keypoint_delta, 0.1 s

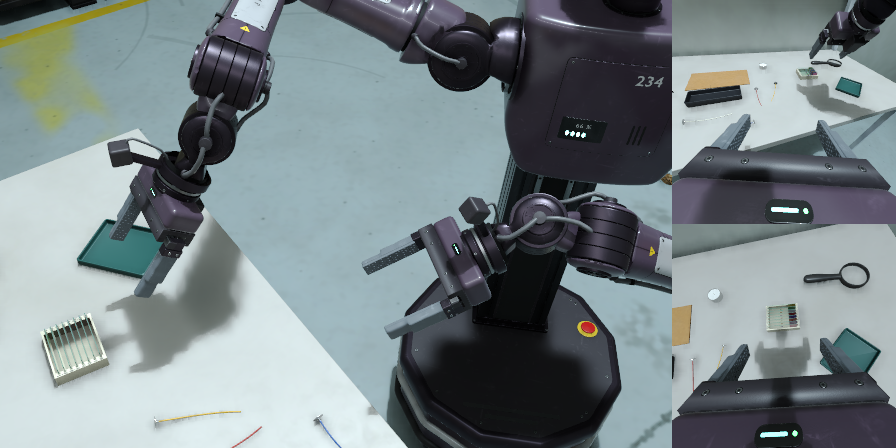R -258 691 611, -54 79 -30, -48 0 88, 102. L 69 691 552, -89 41 -22, -24 0 97, 95. Camera 826, 1 71 70, 100 -1 0

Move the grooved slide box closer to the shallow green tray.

R501520500 L500520499500501501500501501
